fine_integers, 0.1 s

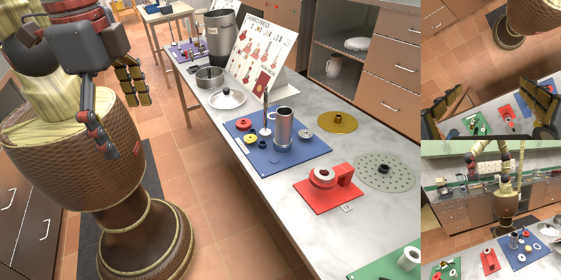R 396 -303 350, 0 0 -100, 0 100 0, 132. Base. Camera 590 -618 584, -14 75 -65, 99 6 -14
39585,-30253,34993,4,-31385,28,13194,0,0,0

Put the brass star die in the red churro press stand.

39980,-30274,34820,-1,-31339,36,13199,3342,-965,29
